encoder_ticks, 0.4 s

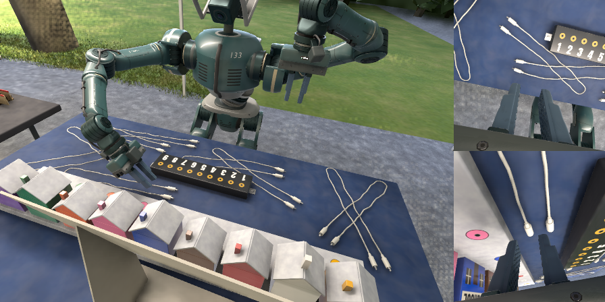R joints 93 29 -110 68 138 -57 107, 563 -72 62, -5 62 -78, -100 -7 0, 24. L joints 143 55 -112 99 -57 108 -137, 387 292 339, 0 0 -100, 0 -100 0, 23. Torso joints 261. Base. Camera 999 270 597, -77 -19 -62, -29 96 7
3108,2375,796,2823,3620,1400,3262,24,3679,2679,773,3179,1396,3275,494,23,261,0,0,2048

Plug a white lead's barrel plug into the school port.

3093,2336,799,2818,3606,1429,3287,24,3678,2679,772,3180,1396,3275,494,23,261,0,0,2048
